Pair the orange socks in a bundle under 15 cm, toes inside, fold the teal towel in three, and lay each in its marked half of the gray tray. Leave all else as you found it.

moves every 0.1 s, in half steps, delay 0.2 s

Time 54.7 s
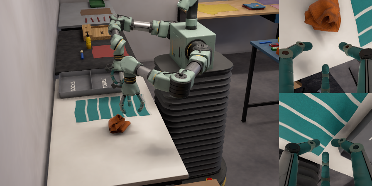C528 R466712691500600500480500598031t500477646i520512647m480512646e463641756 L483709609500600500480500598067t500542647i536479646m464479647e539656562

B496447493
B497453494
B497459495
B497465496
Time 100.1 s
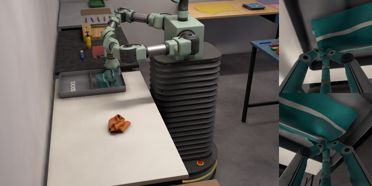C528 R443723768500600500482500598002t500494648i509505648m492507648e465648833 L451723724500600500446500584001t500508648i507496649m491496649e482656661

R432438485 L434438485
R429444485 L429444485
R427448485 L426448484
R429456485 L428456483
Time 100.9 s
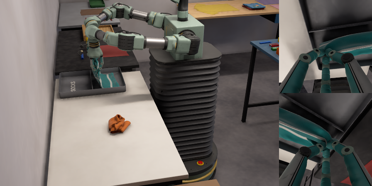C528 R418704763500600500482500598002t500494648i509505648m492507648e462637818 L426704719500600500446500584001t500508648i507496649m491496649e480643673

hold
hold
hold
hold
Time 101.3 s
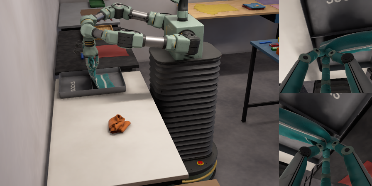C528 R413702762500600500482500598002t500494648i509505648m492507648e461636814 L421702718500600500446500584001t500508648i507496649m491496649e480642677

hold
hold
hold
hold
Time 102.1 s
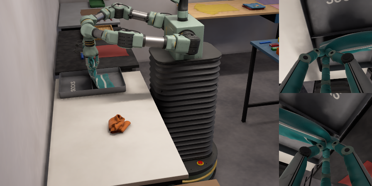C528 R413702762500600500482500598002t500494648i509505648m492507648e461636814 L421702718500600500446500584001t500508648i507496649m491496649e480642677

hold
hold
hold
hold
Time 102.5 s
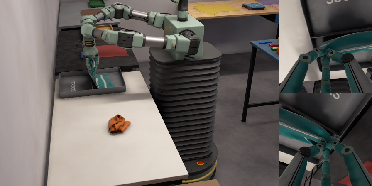C528 R413702762500600500482500598002t500494648i509505648m492507648e461636814 L421702718500600500446500584001t500508648i507496649m491496649e480642677

hold
hold
R497504499 L498502496
R490514498 L494508496
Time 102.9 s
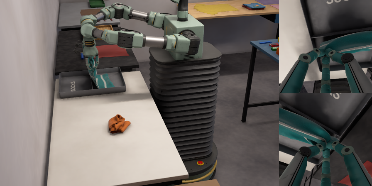C528 R413702762500600500482500598002t500494648i509505648m492507648e461636814 L421702718500600500446500584001t500508648i507496649m491496649e480642677

R479528495 L488518495
R474538493 L483524493
R477536494 L486524494
R489530497 L495518496
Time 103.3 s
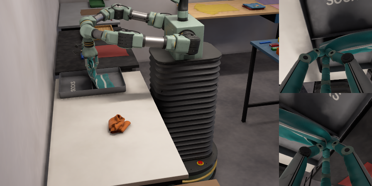C528 R411704761500600500482500598002t500494648i509505648m492507648e461638812 L420703718500600500446500584001t500508648i507496649m491496649e479643679

R517514503 L521510502
R547504508 L547502505
R569500512 L568500510e507504447
R582504514 L580502511e508510444
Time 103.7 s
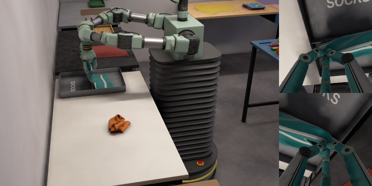C528 R408710761500600500482500598002t500494648i509505648m492507648e459642810 L418707718500600500446500584001t500508648i507496649m491496649e479645680

R587512516 L585512513
R587520516 L585522513
R587528516 L582532512
R584536515 L581540513
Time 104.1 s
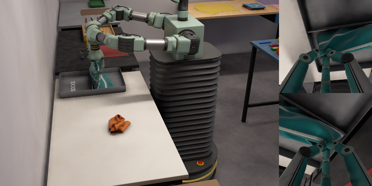C528 R421712763500600500482500598002t500494648i509505648m492507648e462641820 L431709720500600500446500584001t500508648i507496649m491496649e480646669

R577546514 L575550511
R572554513 L568558510
R562558511 L560564507
R555558510 L553566507
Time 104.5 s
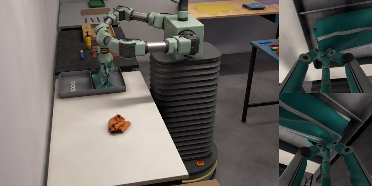C528 R436718766499600500482500598002t500494648i509505648m492507648e464644829 L444716722499600500446500584001t500508648i507496649m491496649e482651662

R542556508 L541566506
R535552507 L533562503
R524538503 L523548502
R517526503 L516532501
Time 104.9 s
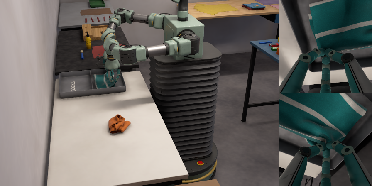C528 R445729768500600500482500598002t500494648i509505648m492507648e465651833 L454728724500600500446500584001t500508648i507496649m491496649e482659660

hold
L506504499
hold
hold
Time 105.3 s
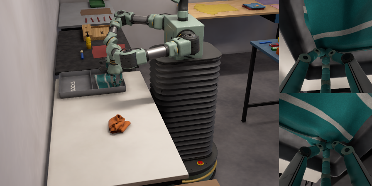C528 R448735768500600500482500598002t500494648i509505648m492507648e465654833 L456735725500600500446500584001t500508648i507495649m491496649e483664660

hold
R509498500 L506500499
R514498502 L511500499
R520500503 L513500500
R520500503 L513500500
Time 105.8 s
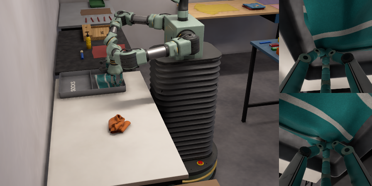C528 R448735768500600500482500598002t500494648i509505648m492507648e465655833 L457735725500600500446500584001t500508648i507495649m491496649e483664660

L511500499
R507498501
R504498500
hold
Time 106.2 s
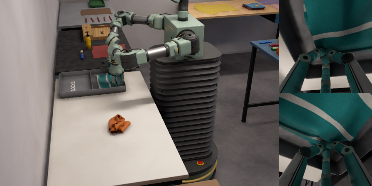C528 R451735769500600500482500598002t500494648i509505648m492507648e466655834 L459735725500600500446500584001t500508648i507495649m491496649e483665660

hold
Ri470482476 Lt500475484i469518474m533518474
R502498504t500517488i479487483m521486483 L503494496t500483489i478514482m525513482
R498494510t500499496i496497494m503496494 L500480496t500499496i495504493m507503493
R496488518t500485499i509505498m491503498 L498462492t500510499i508496498m495495498
R494468519t500485499i511507499m488505499 L496436493t500511499i510494498m493493498
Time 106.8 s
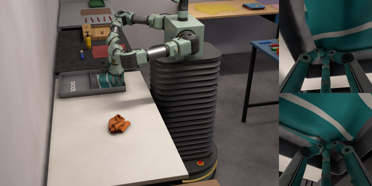C528 R451735769500600500482500598002t500493648i509505648m492506648e466655835 L459735725500600500446500584002t500509648i507496648m491496649e483665660

R493448517t500486500i512508501m488507501 L495412491t500511500i511493500m492492499
R494424510t500494500i507504501m493504501e505478506 L497400477t500505500i506496500m494496500e506442481
R497410513t500499500i502501501m498501501e512452514 L500398455t500501500i502499501m498499501
R509410527t500502500 L503414422500504500500t500498501
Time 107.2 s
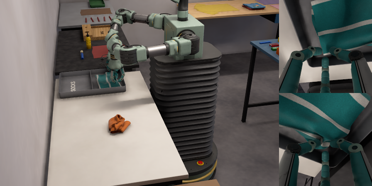C528 R450728773500600500482500598031t500476647i520512646m480511646e468651838 L458721723500600500446500584023t500521646i517490646m483490646e483655657

R525420548i499499500 L509434394500510500500
R538432570m501500500 L511456368500518500500t500499500
R546442585 L514476356500524500500
R549450592 L515490349499528498500
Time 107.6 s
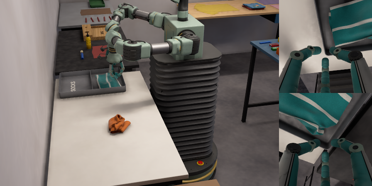C528 R452715779500600500482500598029t500478646i520511647m480511647e472643843 L458709709499600500449500586022t500519647i517490647m483490647e488648648

R552452593 L514494347499530498500
R553452594 L516496346499532498500
R550452593 L516496346500532500500
R544458581 L516496346500532500500
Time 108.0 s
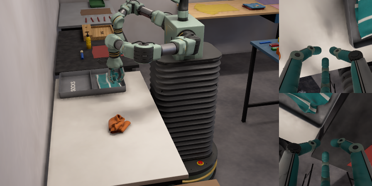C528 R460706795499600500482500598029t500478646i519511646m481511647e484640859 L460707682500600500465500594022t500519647i517490647m483490647e502644629

R536466565 L516496346498532501500
R523478540 L513496345498532501500
R513488520 L513496345498532501500
L514496347500530500500
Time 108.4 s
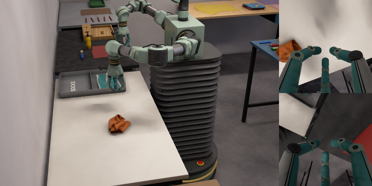C528 R468699809499600500482500598029t500478646i519511646m481511647e499640871 L463707654500600500484500599022t500519647i517490647m483490647e518643615

L514500351499528498500
L513504367497522499500
L512510388498516501500
L510512419
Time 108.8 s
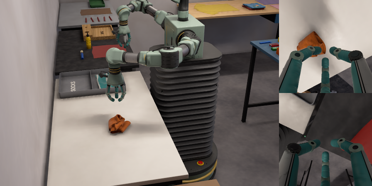C528 R468698811500600500482500598029t500478646i519511646m481511647e502641873 L464707627500600501502499600022t500519647i517490647m483490647e531643607

L507510447
L502506474
hold
L502498499
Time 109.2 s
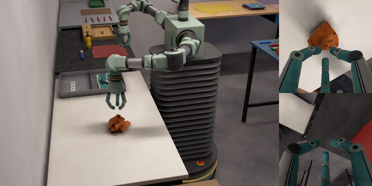C528 R469698811500600500482500598029t500478646i519511646m481511647e502641873 L466709612500600501507499600022t500519647i517490647m483490647e536644605

hold
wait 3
R502498499
R501498497
hold
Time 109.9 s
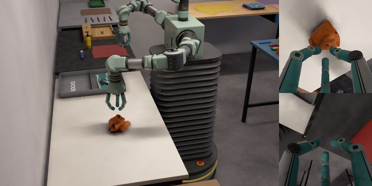C528 R468698811500600500482500598029t500478646i519511646m481511647e502641873 L466710612500600500507500600022t500519647i517490647m483490647e536644605

hold
R503498501
hold
L503500501t500504500i503498500m496498500
L503510501t500513500i511494500m489494500
L503526501t500520500i518490500m482490500
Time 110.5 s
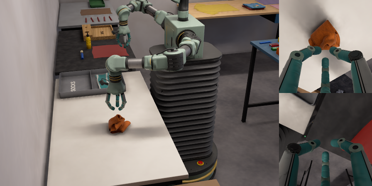C528 R468698810500600500482500598029t500478646i519511646m481511647e501640873 L466710612500600500507500600022t500519647i517490647m483490647e536644605

L503550501t500525500i523487500m478487500
L503568501t500527500i524486500m476486500
L503582501t500525500i523487500m477487500
L503584501m484491499
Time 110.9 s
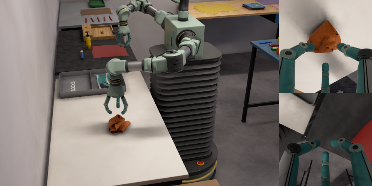C528 R468698810500600500482500598029t500478646i519511646m481511647e501640873 L466716612500600500508500600066t500542647i535480647m465479647e536646605

L503578501
L501570502i503498499
L501554502
L501538502
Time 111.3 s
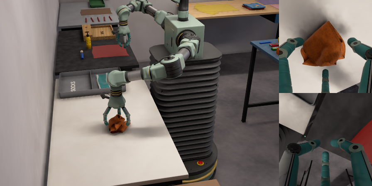C528 R468698810500600500482500598029t500478646i519511646m481511647e501640873 L466733612500600500507500600109t500563647i554469647m446468646e534655605

L502518499
hold
hold
hold
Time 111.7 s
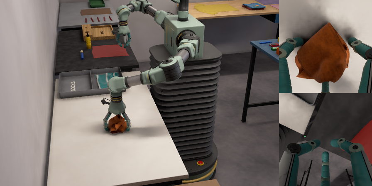C528 R468698810500600500482500598029t500478646i519511646m481511647e501640873 L466738612500600500507500600110t500563647i554469646m445468646e533657605

hold
Lt500488500i491505500m509506500
Lt500477500i486508501m514508501
Li486508500m514508500
Lt500482500i488507500m512507500
Lt500486499i489506500m511506500
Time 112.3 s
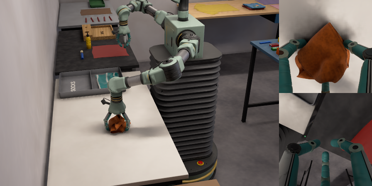C528 R468698810500600500482500598029t500478646i519511646m481511647e501640873 L466738612500600500507500600086t500548647i546474647m454474647e533657605

Li490506500m510506500
Li490505500m510506500
Lt500498500i491505500m509505500
hold
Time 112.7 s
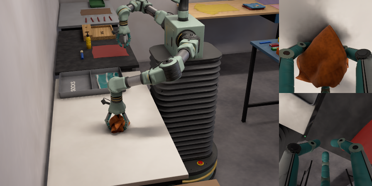C528 R468698810500600500482500598029t500478646i519511646m481511647e501640873 L466738612500600500507500600057t500532646i534481647m466480647e533657605

hold
hold
hold
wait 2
L503484501
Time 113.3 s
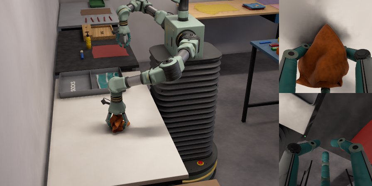C528 R468698810500600500482500598029t500478646i519511646m481511647e501640873 L466738612500600500507500600046t500531647i527484647m473484647e533657605

L503466501
L501440502
L501420502
L501406502
L503406501
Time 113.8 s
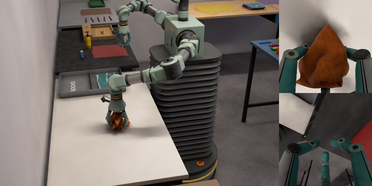C528 R468698810500600500482500598029t500478646i519511646m481511647e501640873 L466733612500600500507500600045t500531647i527485647m473485647e534655605

L503422501
L503444501
L503468501
hold
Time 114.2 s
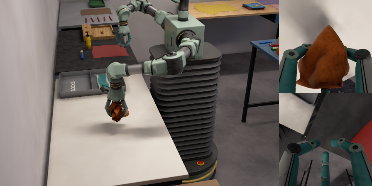C528 R468698810500600500482500598029t500478646i519511646m481511647e501640873 L466717612499600500507500600045t500531647i527485647m474485647e536648604

hold
hold
hold
hold
L500496504500502500500
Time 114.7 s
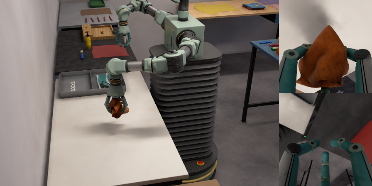C528 R468698810500600500482500598029t500478646i519511646m481511647e501640873 L466714612500600500507500600045t500531647i527485647m474485647e536647605

L489494519500504500500
L476490541500508500500
L457486574500512500500
L439484601500516500500
L425486621499520503500
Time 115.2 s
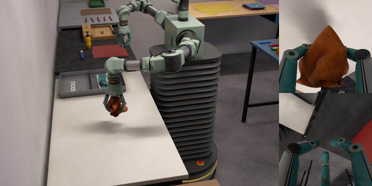C528 R468698810500600500482500598029t500478646i519511646m481511647e501640873 L463713616500600500511500599045t500531647i527485647m474485647e534646606

L421492630498522505500
L419496636498524505500
L420496638499526507500
L418498639499526507500
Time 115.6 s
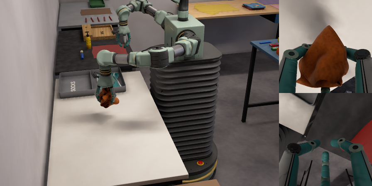C528 R468698811500600500482500598029t500478646i519511646m481511647e501640873 L449711637498600499523501597045t500531647i527485647m474485647e519645614

L417498637500526509500
L417498637499526507500
L417498637499526507500
L417498637499526507500
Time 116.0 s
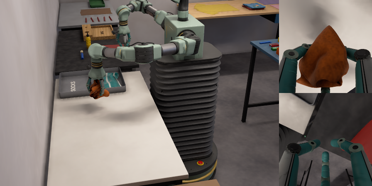C528 R468698811500600500482500598029t500478646i519511646m481511647e502640873 L434712662494600499538503592045t500531647i527485647m474485647e502644628

L419498636500526509500
L419498636500526509500
L420500633500524509500
L422506628501522511500
